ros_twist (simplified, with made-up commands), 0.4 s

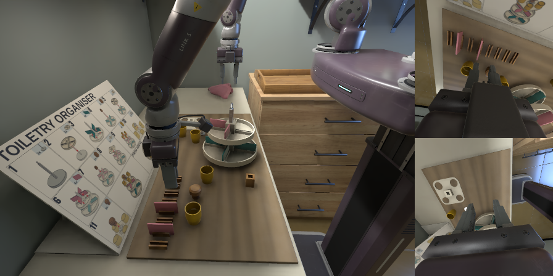R 389 -307 209, 0 0 -100, -100 0 0, 42. L 545 165 110, 0 -1 -100, 12 -99 1, 24. Base. Camera 437 529 449, 5 -85 -52, -100 -4 -2

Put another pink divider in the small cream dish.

right_twist: {linear: {x: 0.000, y: 0.001, z: 0.000}, angular: {x: 0.00, y: 0.00, z: 0.00}}
right_gripper: {position: 0.042}
left_twist: {linear: {x: 0.030, y: 0.042, z: -0.064}, angular: {x: 0.00, y: 0.01, z: -0.26}}
left_gripper: {position: 0.024}
cmd_vel: {linear: {x: 0.000, y: 0.000}, angular: {z: 0.000}}
